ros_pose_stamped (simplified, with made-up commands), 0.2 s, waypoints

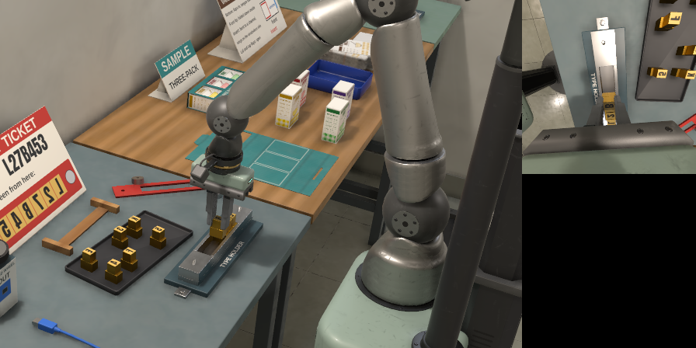R 400 31 83, 0 0 -100, 100 0 0, 18. Camera -136 1318 1006, 29 -81 -50, -92 -39 10
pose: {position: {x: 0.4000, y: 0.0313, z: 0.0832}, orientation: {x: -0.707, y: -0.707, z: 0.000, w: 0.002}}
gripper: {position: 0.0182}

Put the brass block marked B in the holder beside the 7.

pose: {position: {x: 0.4003, y: 0.0314, z: 0.0771}, orientation: {x: -0.710, y: -0.704, z: 0.001, w: -0.001}}
gripper: {position: 0.0012}
